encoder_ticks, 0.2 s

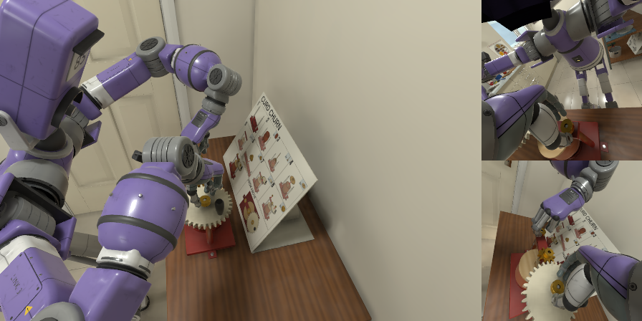R joints 143 59 -86 125 99 -71 20, 437 -122 214, -4 -6 -100, 67 74 -8, 33, tips 15 23 124, 24 70 125, 7 71 125, -10 41 60. L joints 144 29 -99 88 144 -90 -87, 436 47 203, 0 1 -100, 83 56 1, 33, tips 16 -22 124, 23 -71 126, 6 -70 125, -10 -42 59. Torso joints 321. Base. Camera 430 -579 740, 15 72 -68, 98 -21 0
3678,2723,1071,3469,3175,1243,2281,33,15,23,124,24,70,125,7,71,125,-10,41,60,3687,2381,918,3053,3690,1019,1054,33,16,-22,124,23,-71,126,6,-70,125,-10,-42,59,321,0,0,2048

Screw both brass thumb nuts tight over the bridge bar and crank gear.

3611,2699,1117,3361,3350,1216,1867,33,15,22,124,24,70,126,7,70,125,-10,40,65,3707,2489,913,3176,3644,1214,1333,34,15,-22,124,24,-71,125,6,-71,125,-10,-40,64,321,0,0,2048
